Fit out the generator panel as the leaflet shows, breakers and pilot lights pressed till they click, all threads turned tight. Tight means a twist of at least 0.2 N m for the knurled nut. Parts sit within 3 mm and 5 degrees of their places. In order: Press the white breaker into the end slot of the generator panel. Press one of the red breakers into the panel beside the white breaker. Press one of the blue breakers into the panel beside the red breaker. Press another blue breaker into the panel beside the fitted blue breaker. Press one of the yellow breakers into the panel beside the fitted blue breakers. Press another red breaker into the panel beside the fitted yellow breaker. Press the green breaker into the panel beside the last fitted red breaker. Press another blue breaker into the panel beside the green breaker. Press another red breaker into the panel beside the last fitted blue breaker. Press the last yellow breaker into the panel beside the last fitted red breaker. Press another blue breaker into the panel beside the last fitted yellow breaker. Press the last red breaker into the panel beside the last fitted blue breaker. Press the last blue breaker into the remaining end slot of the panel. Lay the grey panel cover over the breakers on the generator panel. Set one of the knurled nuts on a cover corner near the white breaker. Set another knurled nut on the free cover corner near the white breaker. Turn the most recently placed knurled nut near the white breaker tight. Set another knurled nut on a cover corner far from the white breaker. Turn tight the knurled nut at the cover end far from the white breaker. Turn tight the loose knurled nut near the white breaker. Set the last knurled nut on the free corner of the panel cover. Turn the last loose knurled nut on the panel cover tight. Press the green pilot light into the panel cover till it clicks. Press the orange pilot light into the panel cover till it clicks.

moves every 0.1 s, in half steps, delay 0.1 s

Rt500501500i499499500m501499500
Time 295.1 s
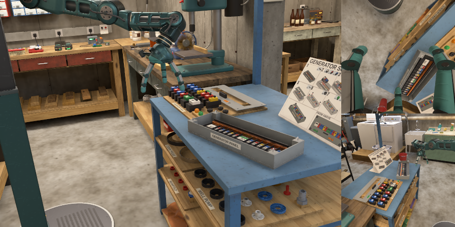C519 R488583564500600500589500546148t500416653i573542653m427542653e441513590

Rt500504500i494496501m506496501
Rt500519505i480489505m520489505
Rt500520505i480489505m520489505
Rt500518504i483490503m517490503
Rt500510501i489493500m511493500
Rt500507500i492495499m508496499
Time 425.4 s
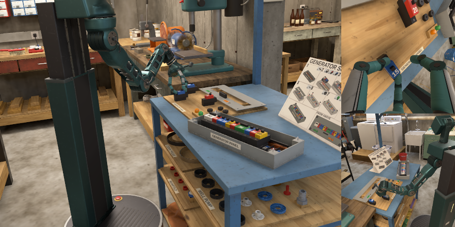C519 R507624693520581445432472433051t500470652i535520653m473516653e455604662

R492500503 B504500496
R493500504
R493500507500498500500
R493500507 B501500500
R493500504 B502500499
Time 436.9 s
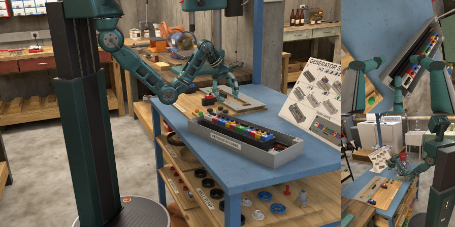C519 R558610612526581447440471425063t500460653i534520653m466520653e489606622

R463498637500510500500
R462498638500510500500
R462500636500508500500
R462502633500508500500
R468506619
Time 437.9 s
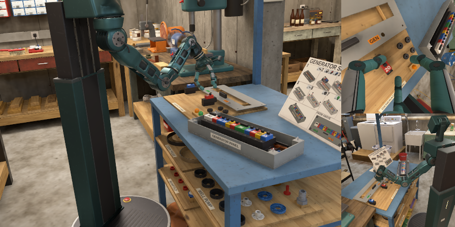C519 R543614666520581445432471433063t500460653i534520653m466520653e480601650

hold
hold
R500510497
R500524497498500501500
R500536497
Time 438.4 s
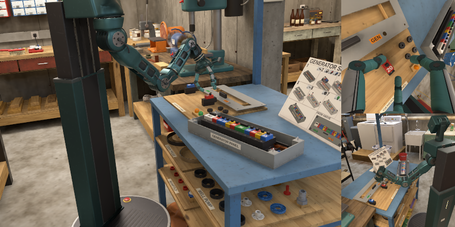C519 R543617666520581445432471433063t500460653i534520653m466520653e479602649

R502540499
R502536499
R500526500
hold
hold
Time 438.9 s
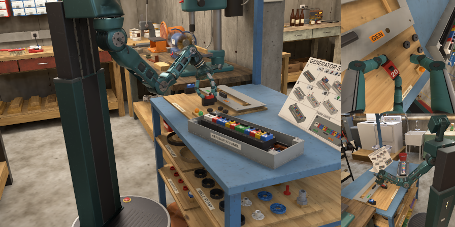C519 R543624666520581444432470433062t500460653i534520653m466520653e478604647

R500500500
hold
Rt500510500m509495500
Rt500516499
Rt500510499
Rm505497499
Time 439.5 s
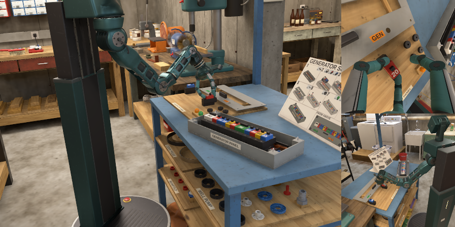C519 R544624666520581444432470433052t500470653i534520653m471517654e478604647

Rt500503499m508495498
Rt500505498m511494497
Rt500506497m513492495
Rt500508497m514492494
Rt500510497m515492494
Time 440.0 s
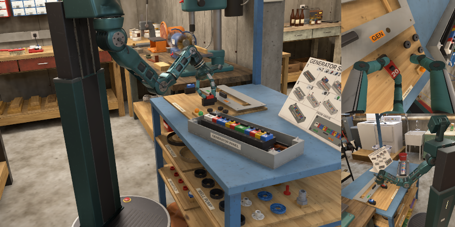C519 R543624666520581444432470433051t500468653i534520653m474515653e477604647

hold
hold
R500472500
R500442500502500499500
R500404500504500495500
R500384493506500491500
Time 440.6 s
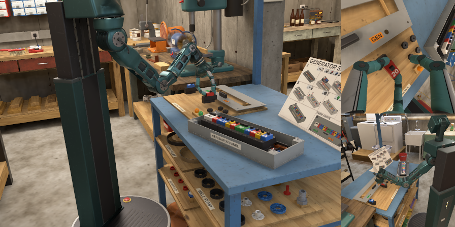C519 R544617666520581445432471433051t500468653i534520653m474515653e480601649

R509390461506500488500
R522416420503498488500
R533454388500496490500
R538484372499496491500
R538500364497494492500
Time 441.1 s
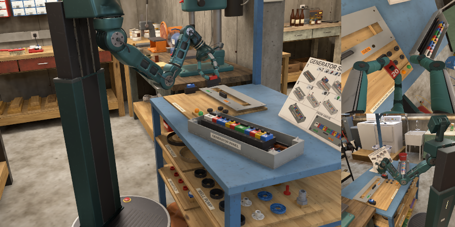C519 R549596649530580449431481430051t500469653i534520653m474515653e487600641

R539500366494494495500
R538500367493494497500
R539500366493492500500
R539500366494492502500
R539498366495492504500
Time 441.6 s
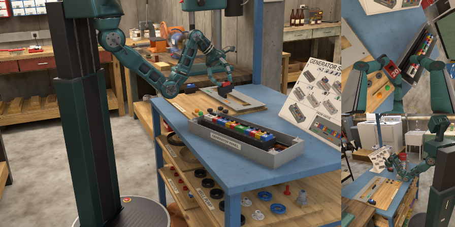C519 R559596613535577447435479427051t500469653i534520653m474515653e493603620

R539498366495490503500
R539500366495490503500
R539500366496492505500
R539498366497492507500
R539498366497490507500
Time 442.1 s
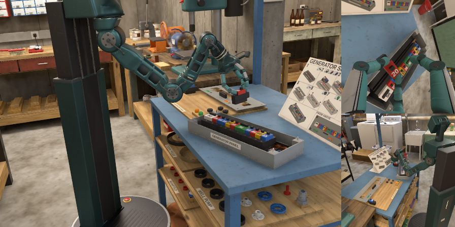C519 R570596578536577447442474423051t500469653i534520653m474515653e498598598

R539498366498490504500
R539498366500492503500
R539498369501492504500
R539498366501492504500
R538502372501494504500
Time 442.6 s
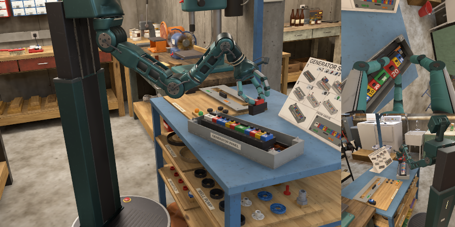C519 R580596543536578449450470419051t500469653i534520653m474515653e503584577

R534520387501496504500
R530540407502496503500
R519562437501496502500
R507578473
R502578499498498501500
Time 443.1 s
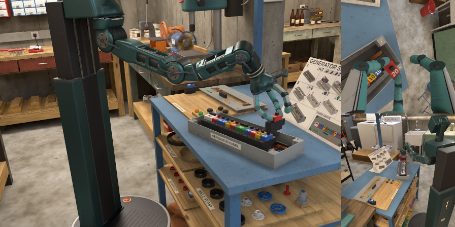C519 R587606519535581452454470416051t500468653i534520653m474515653e504570566

R502562506
R502534503500500500500
hold
R500500500
hold
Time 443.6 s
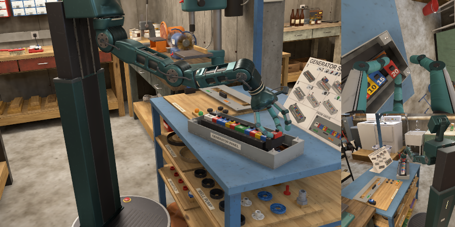C519 R587617519535581452455470416051t500468653i534520653m474515653e503572566

hold
R495502506502500499500
R488508514503502498500
R488516514
R494518509
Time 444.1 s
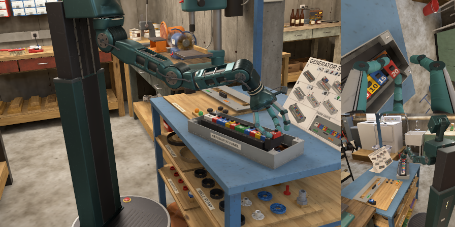C519 R586618521535581453454471416051t500468653i534520653m474515653e501577567

R500520503
R500524500
R498526501
R498526501
R498532501t500503500m501500500
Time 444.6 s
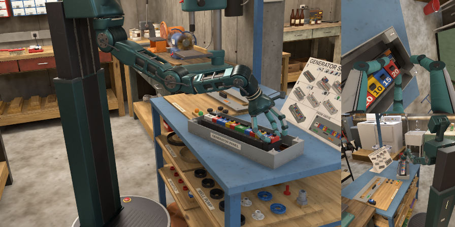C519 R585623521536580452453471416050t500469653i534520653m474515652e501579568

R498536501t500505500
R498530501t500507499m501499501
R498516501502500503500t500508499m503498501
R499506498t500509498m505497501
R499498498t500510497m507496500
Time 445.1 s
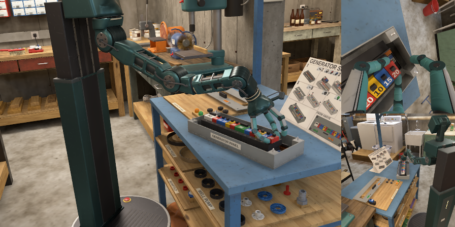C519 R585623522536580453454472416051t500470653i534520653m473516653e501579568

R499494498
hold
hold
Rt500502499m504498497
Rt500501499m502499498
Rt500501500m500500501
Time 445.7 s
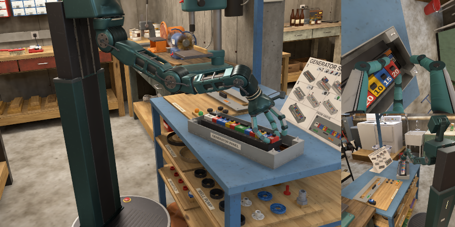C519 R585623521535581453454471416052t500468653i534520653m472516654e501579568

Rt500501500i501501500m499500501
Rt500499500i502501500m499501501
R498500501i503502500m498501500
R498498501t500497500i504502500m497502500
R498478501t500491499i506503500m493504499
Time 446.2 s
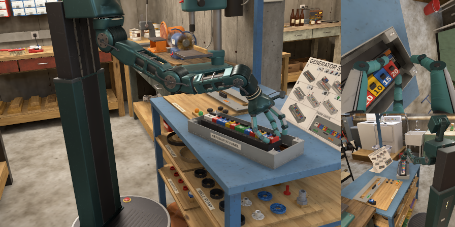C519 R585622521536581453454472416057t500467654i536521653m470517655e501579568

R494454499t500493499i503502500m495503498
R468440496499504498500t500497499i500500499m497501498
R434440493498508497500i497499500m500500499
R400456488496514495500i496498500
R378474484495518494500t500501500i496498500
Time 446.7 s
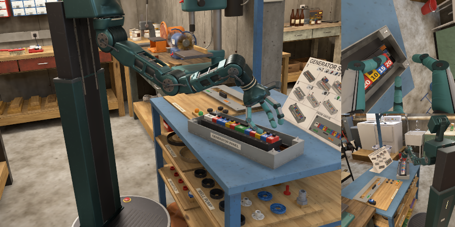C519 R576610520536579451450472418066t500460653i538522653m465520653e495587568

R365490484495522494500i496498500
R361496484494524492500
R362496483493524493500
R363496485493524493500
R363494485493524493500
